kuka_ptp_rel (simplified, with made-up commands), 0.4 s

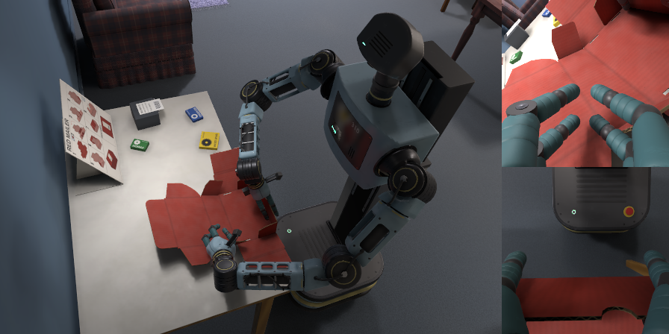R joints 47 30 -78 103 69 -94 -20, 313 -72 660, -31 0 -95, 0 100 0, 112, tips 19 -66 131, 19 66 131, -19 64 132, -19 -66 131. L joints 44 22 -47 57 104 -76 -39, 519 37 719, -15 -84 -52, -71 45 -54, 10, tips 18 13 131, 19 -13 131, -19 -13 131, -19 12 131. Torso joints 580. Base. Camera 679 623 1839, -25 -57 -79, -94 34 5

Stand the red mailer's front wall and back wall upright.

R: PTP_REL {A1 0.44, A2 -0.78, A3 0.56, A4 -1.95, A5 0.73, A6 -0.26, A7 -0.78}
R: SET_middle({middle_x 0.0, middle_y 1.7, middle_z -1.6})
L: PTP_REL {A1 -5.74, A2 5.91, A3 0.98, A4 13.80, A5 -0.03, A6 5.60, A7 -7.21}
L: GRIP(10.6)
